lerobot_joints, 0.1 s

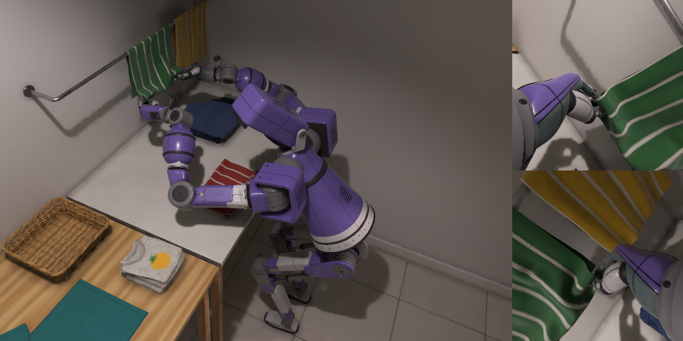R joints 112 51 -51 98 44 -51 128, 717 -196 1097, 65 75 -15, 73 -67 -17, 0, tips 15 47 122, 20 56 125, 4 52 124, -12 50 122. L joints 113 26 -53 97 24 -67 139, 720 18 1097, 64 -76 -15, -74 -66 17, 0, tips 17 -51 120, 27 -56 126, 4 -52 124, -12 -50 122. Torso joints 265. Base. Camera -198 1097 2032, 27 -67 -69, -91 -42 5
{"right_j1.pos": 111.6, "right_j2.pos": 51.5, "right_j3.pos": -51.2, "right_j4.pos": 98.4, "right_j5.pos": 44.1, "right_j6.pos": -50.8, "right_j7.pos": 128.3, "right_grip.pos": 0, "right_thumb_x.pos": 14.9, "right_thumb_y.pos": 46.9, "right_thumb_z.pos": 121.8, "right_index_x.pos": 19.8, "right_index_y.pos": 55.9, "right_index_z.pos": 125.0, "right_middle_x.pos": 3.6, "right_middle_y.pos": 52.3, "right_middle_z.pos": 123.7, "right_ring_x.pos": -12.5, "right_ring_y.pos": 50.0, "right_ring_z.pos": 121.9, "left_j1.pos": 112.9, "left_j2.pos": 25.7, "left_j3.pos": -53.0, "left_j4.pos": 96.6, "left_j5.pos": 23.7, "left_j6.pos": -66.7, "left_j7.pos": 139.3, "left_grip.pos": 0, "left_thumb_x.pos": 17.5, "left_thumb_y.pos": -51.0, "left_thumb_z.pos": 119.9, "left_index_x.pos": 26.7, "left_index_y.pos": -55.7, "left_index_z.pos": 125.5, "left_middle_x.pos": 4.3, "left_middle_y.pos": -51.9, "left_middle_z.pos": 123.6, "left_ring_x.pos": -12.5, "left_ring_y.pos": -49.9, "left_ring_z.pos": 121.9, "t1.pos": 265.4, "forward.pos": 0.0, "left.pos": 0.0, "turn_left.pos": 0.0}

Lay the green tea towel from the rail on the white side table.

{"right_j1.pos": 113.4, "right_j2.pos": 53.7, "right_j3.pos": -50.0, "right_j4.pos": 101.0, "right_j5.pos": 48.2, "right_j6.pos": -51.8, "right_j7.pos": 127.0, "right_grip.pos": 0, "right_thumb_x.pos": 19.1, "right_thumb_y.pos": 73.6, "right_thumb_z.pos": 106.7, "right_index_x.pos": 19.7, "right_index_y.pos": 35.6, "right_index_z.pos": 115.7, "right_middle_x.pos": 4.5, "right_middle_y.pos": 44.7, "right_middle_z.pos": 119.8, "right_ring_x.pos": -12.5, "right_ring_y.pos": 49.9, "right_ring_z.pos": 121.9, "left_j1.pos": 114.6, "left_j2.pos": 27.3, "left_j3.pos": -51.8, "left_j4.pos": 100.0, "left_j5.pos": 26.6, "left_j6.pos": -68.3, "left_j7.pos": 138.6, "left_grip.pos": 0, "left_thumb_x.pos": 19.5, "left_thumb_y.pos": -72.9, "left_thumb_z.pos": 106.9, "left_index_x.pos": 19.4, "left_index_y.pos": -36.3, "left_index_z.pos": 116.2, "left_middle_x.pos": 4.7, "left_middle_y.pos": -45.8, "left_middle_z.pos": 120.5, "left_ring_x.pos": -12.5, "left_ring_y.pos": -49.8, "left_ring_z.pos": 121.9, "t1.pos": 264.9, "forward.pos": -0.1, "left.pos": 0.0, "turn_left.pos": 0.0}
